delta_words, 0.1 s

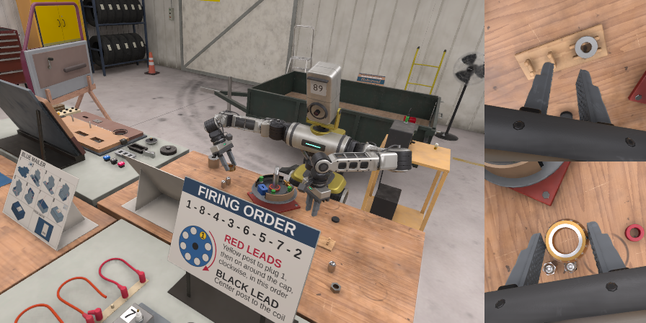R -16 718 1290, 46 84 -28, -51 0 -86, 49. L 307 714 963, 0 100 0, -43 0 90, 27. Base. Camera 865, 3 47 88, 100 -6 0

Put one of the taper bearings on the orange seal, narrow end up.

R right 47 up 23 near 14 ccw 6 tipright 1 close 10 L right 0 B500500500
